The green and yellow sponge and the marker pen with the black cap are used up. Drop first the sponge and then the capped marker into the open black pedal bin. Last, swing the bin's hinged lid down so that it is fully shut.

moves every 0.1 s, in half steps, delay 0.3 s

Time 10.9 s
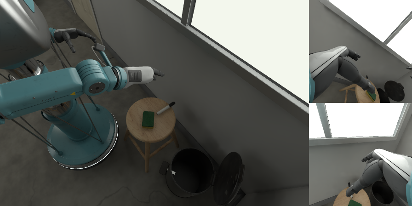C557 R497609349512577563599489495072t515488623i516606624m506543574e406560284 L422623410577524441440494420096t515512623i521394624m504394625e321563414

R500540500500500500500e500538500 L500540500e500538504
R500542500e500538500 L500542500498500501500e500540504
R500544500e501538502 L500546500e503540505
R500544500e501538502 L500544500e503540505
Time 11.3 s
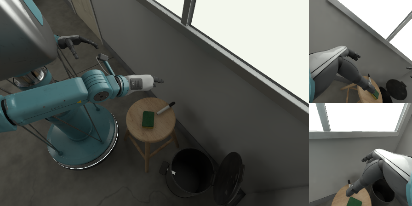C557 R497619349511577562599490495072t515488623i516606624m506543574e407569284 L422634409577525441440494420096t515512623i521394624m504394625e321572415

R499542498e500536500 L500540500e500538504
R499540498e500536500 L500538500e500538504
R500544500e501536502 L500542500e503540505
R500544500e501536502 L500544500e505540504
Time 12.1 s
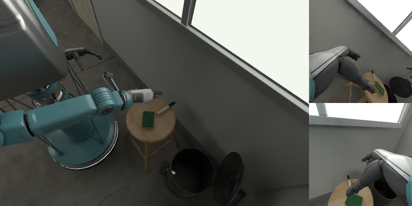C557 R497638349511577563599490495072t515488623i516606624m506543574e407585284 L422652409577524440440493420096t515512623i521394624m504394625e322589417

R500542500e503534501 L500544500e505538504
R500542500e503534501 L500544500e505538504
R500542500e503534501 L500540500e503538505
R500542500e504534502 L500542500e504538507
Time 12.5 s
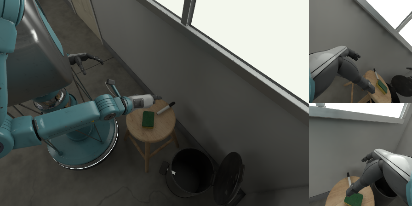C557 R497646349511577562599490495072t515488623i516606624m506543574e407592285 L422660409576525440440493420096t515512623i521394624m504394625e323597418

R500540500e504534502 L500542500e504536507
R500542500e504532502 L500542500e504538507
R500544500e504532502 L500542500e503538505
R500544500e505532501 L500542500e505538504
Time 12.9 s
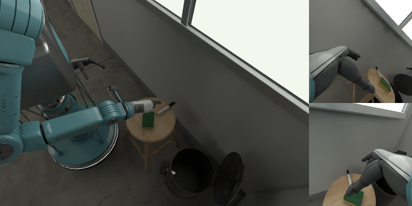C557 R497654349511577562599490495072t515488623i515606624m506543574e408599285 L422668409577524440440493420096t515512623i521394624m504394625e324605419

R500540500e505532501 L500542500e506538506
R500542500e504532502 L500542500e507538508
R500542500e504530502 L500542500e504536507
R500542500e505530501 L500540500e504536507
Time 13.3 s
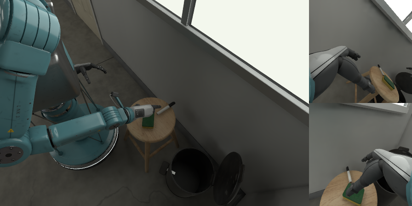C557 R497664349511577563599490495072t515488623i516606624m506543574e409606285 L422679409576525440440493420096t515512623i521394624m504394625e325613420

R500542500e505530501 L500542500e507538508
R500542500e505530501 L500544500e507538508
R500542500e505530501 L500542500e507538508
R500540500e505530501 L500542500e507538508
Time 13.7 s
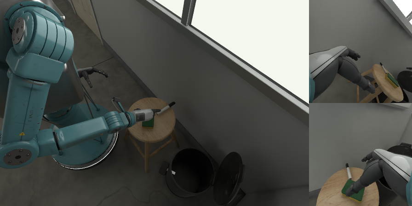C557 R497673349511577562599490495072t515488623i516606624m506543574e409613286 L422687409576525440440493420096t515512623i521394624m504394625e326621422

R501538502e505528501 L500538500e505536509
R501534502e504526502 L500534500e502532508
R500526500e503522501 L501526502e501528509
R500520500e503514501 L501520502502500499500e502522508
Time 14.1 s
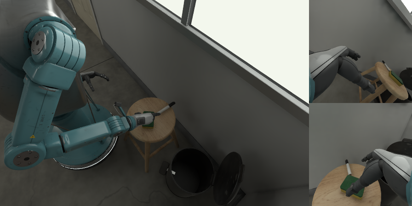C557 R497682349511577563599490495072t515488623i516606624m506543574e411619286 L422696409577524440440493420096t515512623i521394624m504394625e328630424

R500512500e503508501 L500514500e501514506
R500506500
hold
hold
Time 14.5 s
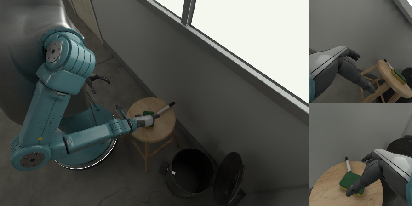C557 R497688349511577563599490495072t515488623i515606624m506543574e411624286 L422702410577525441440494420096t515512623i521394624m504394625e328636425

hold
hold
R500520504t500504501i500497501
R499540510t500505501i500496501
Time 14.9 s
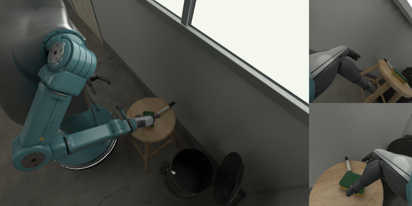C557 R497688349511577563599490495072t515488623i516606624m506543574e411624286 L422703410577525441440494420096t515512623i521394624m504394625e328636426

R499550514502502499500t500505501i500496501
R499550514i500497501
R500544512t500509502i500490502m500500499
R501536506t500502500i500497500m500500501
